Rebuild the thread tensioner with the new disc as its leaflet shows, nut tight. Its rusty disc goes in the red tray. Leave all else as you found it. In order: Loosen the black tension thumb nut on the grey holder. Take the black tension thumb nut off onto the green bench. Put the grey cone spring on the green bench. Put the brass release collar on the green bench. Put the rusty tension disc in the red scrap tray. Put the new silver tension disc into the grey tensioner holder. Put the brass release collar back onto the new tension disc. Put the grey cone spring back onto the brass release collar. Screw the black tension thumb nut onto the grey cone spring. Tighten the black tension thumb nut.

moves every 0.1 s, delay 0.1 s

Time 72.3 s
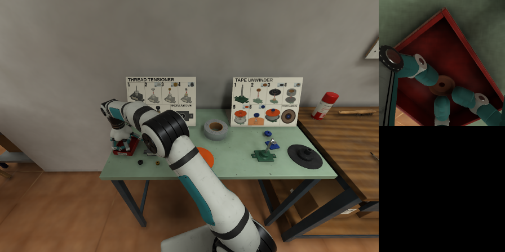C541 R413661389500600500488500401024t500480632i602467638m511516632r488516632l398467638e483570320 E483541

Ri507498494l493498495
Ri509497493r498503500l492497494
Rm501501501l494498495
R501497499i504498496l496499497
R501489499i502499498
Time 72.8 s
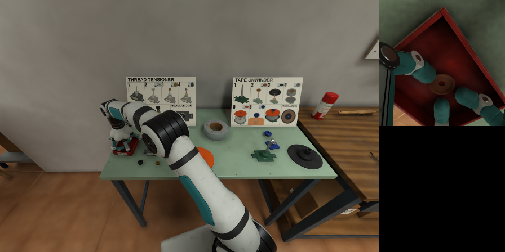C541 R413660389500600500488500401032t500476632i611464631m514519632r486520632l389464631e483570320 E483541

R504479500501501500500l498499497
R518471501501505500500l499499498
R535466502500509500500t500498500m501501500r499501500l499499499
R548464504499512500500t500497500m502503500r498502500
R554464505499514500500
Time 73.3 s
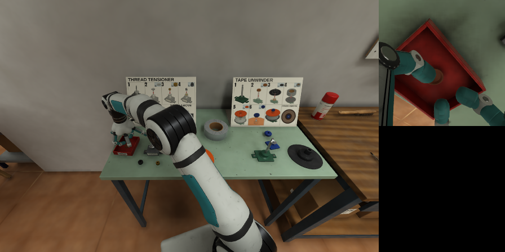C541 R420648390500600501482501402033t500475632i613463629m514520633r485520632l388463629e490561318 E483541

R557466504500515500500
R559467504500516500500
R560470503500516499500
R562474502500516499500
R563478500499516499500
